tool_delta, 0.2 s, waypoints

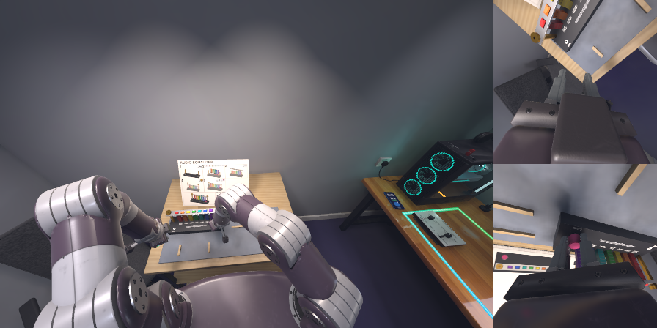R -158 861 419, -24 91 34, -82 0 -57, 23. L -359 714 298, -19 93 32, 47 37 -80, 34. Base. Camera 927, 0 70 72, 100 0 0

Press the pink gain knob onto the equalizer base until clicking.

R503500505500500500478 L500500500 B500500500
